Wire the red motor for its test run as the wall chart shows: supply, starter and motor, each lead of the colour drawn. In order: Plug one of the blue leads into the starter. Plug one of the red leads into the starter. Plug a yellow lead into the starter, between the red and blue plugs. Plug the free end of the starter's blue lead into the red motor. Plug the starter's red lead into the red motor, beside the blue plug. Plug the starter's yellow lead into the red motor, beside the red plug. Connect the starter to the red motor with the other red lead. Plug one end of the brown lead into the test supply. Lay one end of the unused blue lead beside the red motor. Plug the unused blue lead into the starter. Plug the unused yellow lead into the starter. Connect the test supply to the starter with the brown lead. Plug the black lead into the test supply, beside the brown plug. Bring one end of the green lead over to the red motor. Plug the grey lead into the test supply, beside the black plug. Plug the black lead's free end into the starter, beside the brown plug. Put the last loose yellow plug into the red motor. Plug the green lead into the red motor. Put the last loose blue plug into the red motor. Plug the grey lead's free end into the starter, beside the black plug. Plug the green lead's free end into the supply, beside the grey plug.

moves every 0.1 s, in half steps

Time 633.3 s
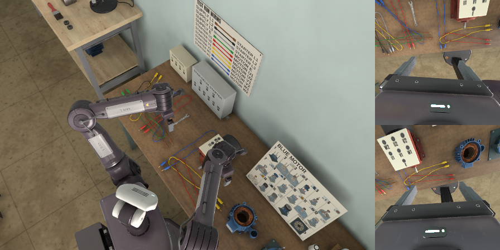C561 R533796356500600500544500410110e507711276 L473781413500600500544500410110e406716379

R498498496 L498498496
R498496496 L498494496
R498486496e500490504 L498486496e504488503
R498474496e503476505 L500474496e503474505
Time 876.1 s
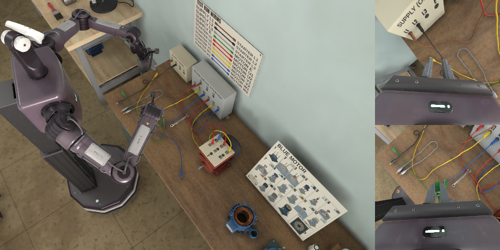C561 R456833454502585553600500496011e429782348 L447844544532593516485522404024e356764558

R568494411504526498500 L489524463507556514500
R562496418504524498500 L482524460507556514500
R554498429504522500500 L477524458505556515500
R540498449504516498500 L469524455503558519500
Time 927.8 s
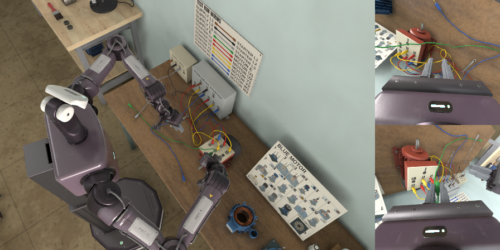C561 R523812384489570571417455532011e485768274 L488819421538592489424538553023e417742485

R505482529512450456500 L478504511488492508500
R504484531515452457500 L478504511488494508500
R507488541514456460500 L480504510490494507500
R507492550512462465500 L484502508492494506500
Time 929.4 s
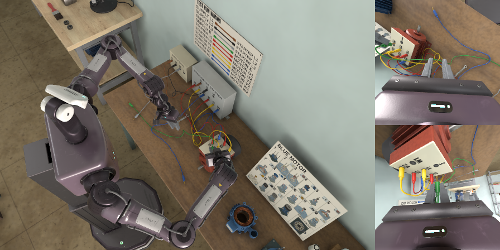C561 R529825397483565574402500478011e491770289 L484820424532593481418537543023e410744489

hold
hold
L498500496
R496498502
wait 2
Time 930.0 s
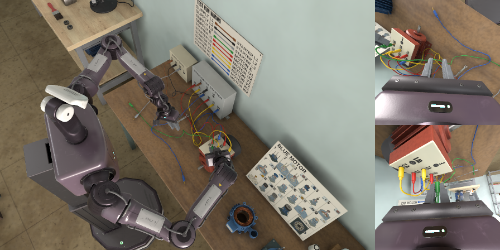C561 R529825398483565574402500478011e491770289 L484820423532593481418537543023e410744489

hold
R497504499
R498510496
R498518496
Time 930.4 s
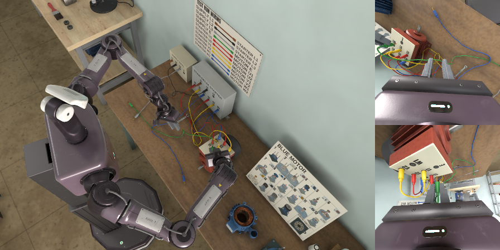C561 R529826397483565574402500478011e491771289 L484820423532593481418537543023e410744489

R498524496
R497522499
R497520499
R497516499
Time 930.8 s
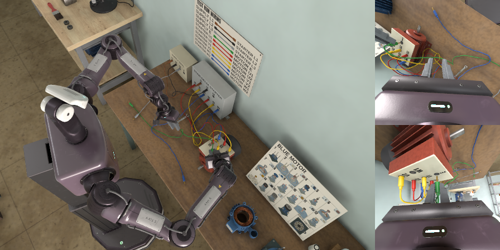C561 R529832397483565574402500478011e491773290 L484820423532593481418537543023e410744489

R497514499
R497510499
R497506499
hold
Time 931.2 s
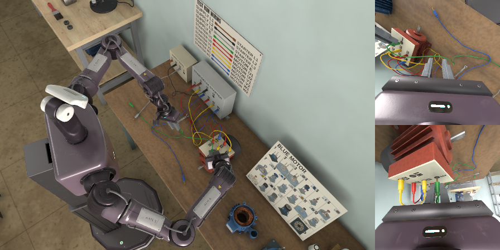C561 R529834398483565574402500478011e491774290 L484820423532593481418537543023e410744489

hold
hold
R497514499
R497528499
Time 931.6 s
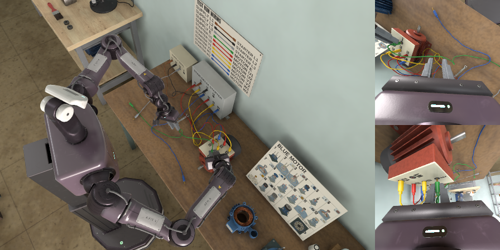C561 R529835397483565574402500478011e491774290 L483820423532593481418537543023e410744489

R497536499
R497536499
R497534499
hold
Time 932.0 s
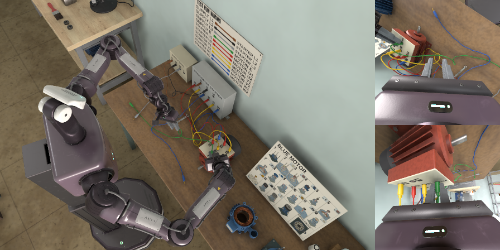C561 R529837397483563576403501478011e491775291 L483820423533593481418538544023e410744489

hold
R497522499
R497514499
R497504499
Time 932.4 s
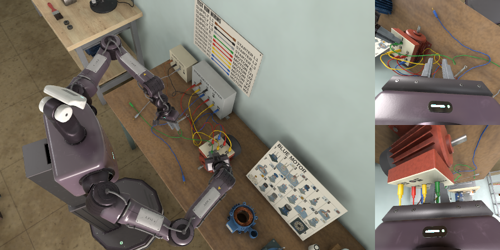C561 R529837397483564575403500478011e491775291 L484821423532593481418537543023e410745489

R497498499
R497496499
hold
hold
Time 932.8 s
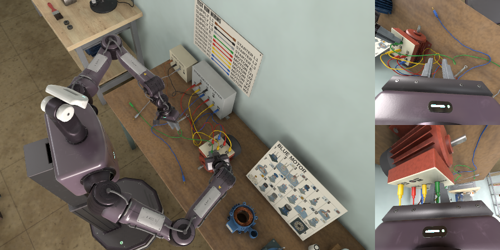C561 R529837398483565574402500478011e491775291 L484821423532593481418537543023e410745489

hold
R497496499500500500512
hold
hold
hold
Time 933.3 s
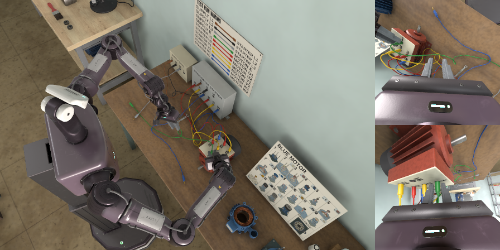C561 R529836398483565574402500478023e491774291 L484820423532593481418537543023e410744489

R496498497
R497494495
R499486489
R501472479
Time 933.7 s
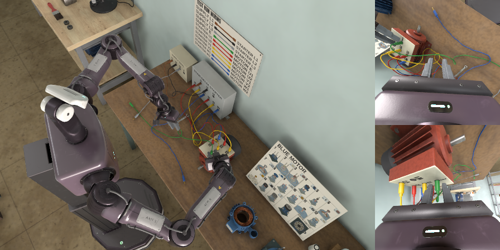C561 R529835396483565574402500478023e491774290 L484820423532593481418537543023e410744489

R499458471497500499500
R493446463493502499500
R483436461486502498500
R466432463474504497500 L498498501500498500500
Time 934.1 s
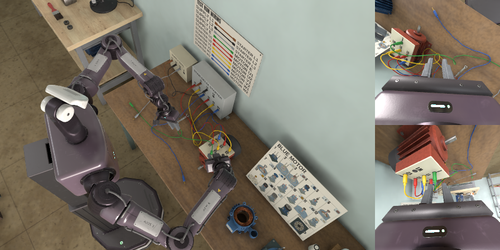C561 R528824389485569570402499479023e490768283 L484820423532593481418537543023e410744489

R453434467462506496500 L498498505
R446460471454508496500 L499496512500492500500
R446490475448510494500e528446540 L502494521498486501500
R451532482442512491500e538438568 L504490531496480500500
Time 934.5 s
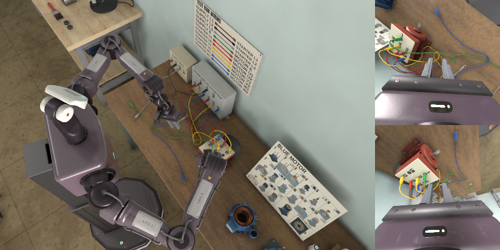C561 R517815382491589545401497486023e493757284 L484820426533593483415537538023e409744489

R454566484437514489500e540444599 L507486541496474500500
R458590487433514486500e535446630 L508486547496470500500
R461600488434514483500e523450660 L509484549496468500500e490502503
R462600485438512483500e504466676 L505486547496468500500e482504504
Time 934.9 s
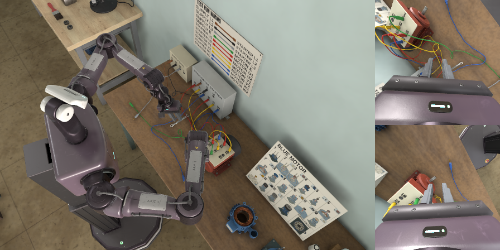C561 R508834379503600497400503497023e500746311 L486817436536592487409538517023e404744491

R462596485443508483500e481486683 L505486542495470498500e480498505
R459594484450498489500e464508667 L505488533495476498500
R460590486461488497500e452526644 L504488522497482499500
R463582487474480506500e458542601 L502492513498490501500
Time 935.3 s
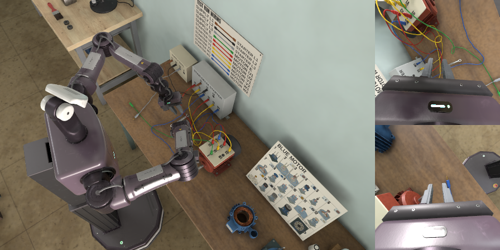C561 R500855377511591460401510494023e493746347 L488815444539592491408539498023e400744492

R466568490484478512500 L501496502500496500500
R473546491490482512500 L501498497
R483526493496488506500 L500498496
R491512495500494504500
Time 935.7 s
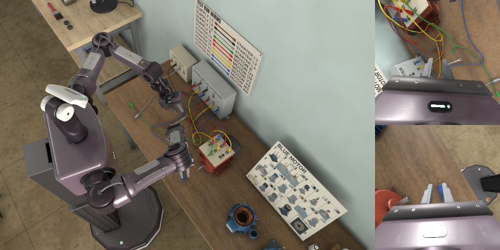C561 R495866375510588453402501481023e488754355 L488814445539592491408539496023e400744492

hold
hold
R497498499
hold
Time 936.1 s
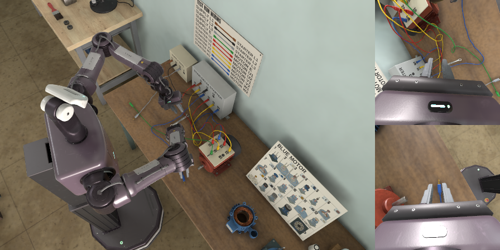C561 R494867375510588453402500480023e488754355 L488814445539592491408539496023e400744492

hold
hold
R500500496 L500498496
hold
L498498496
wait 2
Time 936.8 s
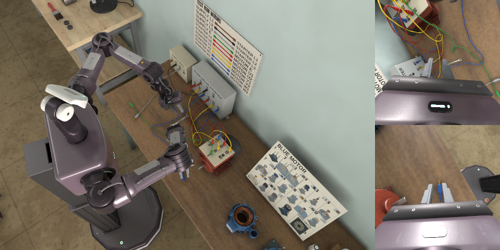C561 R495867375510588453402500480023e488754355 L488814445539592491408539496023e400744492

R496510497
R495522498
R493534499499500498500
R493540499
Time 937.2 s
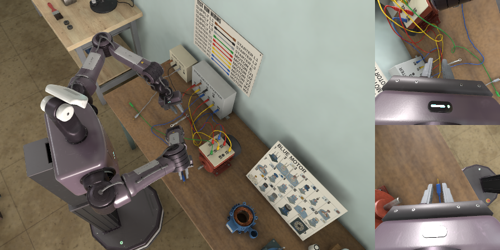C561 R493873375510588453402500480023e487758356 L488814445539592491408539496023e400744492

R495538498
R497530499
R499522498
R499514498
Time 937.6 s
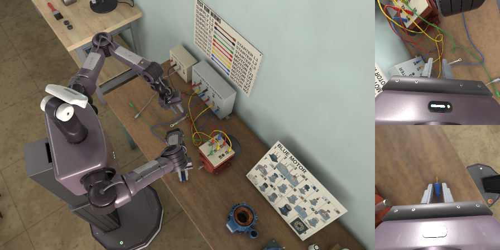C561 R493880376510588453402501480023e484764358 L488814445539592491408539496023e400744492

hold
hold
hold
R499500498500500500477
hold
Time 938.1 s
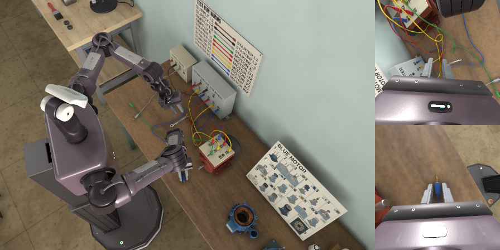C561 R493880376510588453402501480023e484765359 L488814445539592491408539496023e400744492

hold
hold
R499498498
hold
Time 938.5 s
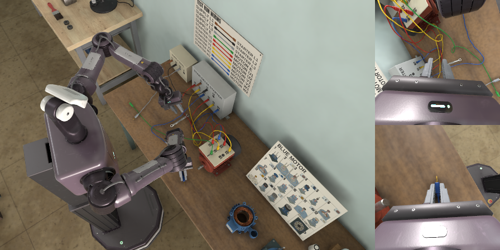C561 R493880376510588453402500480011e484765359 L488814445539592491408539496023e400744492

R500496496
R500488496
R498474496
R499460498502500499500 L498498496
